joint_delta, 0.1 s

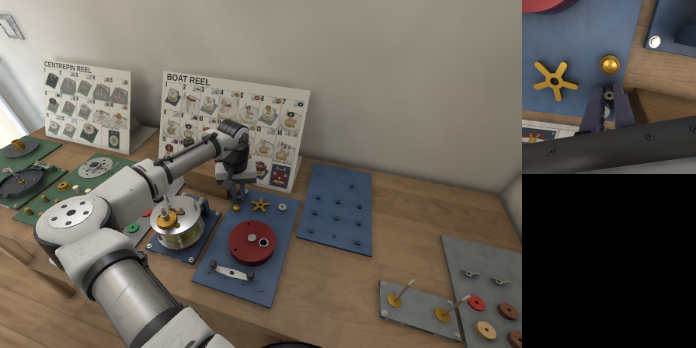R joints -75 91 95 95 -90 -84 -43, 717 251 31, 0 0 -100, -39 92 0, 13. Torso joints 645. Base. Head 18 43. Camera 249 26 602, 70 23 -68, 31 -95 0

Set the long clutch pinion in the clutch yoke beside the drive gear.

R500503496501497496500497 B500500500 E499500
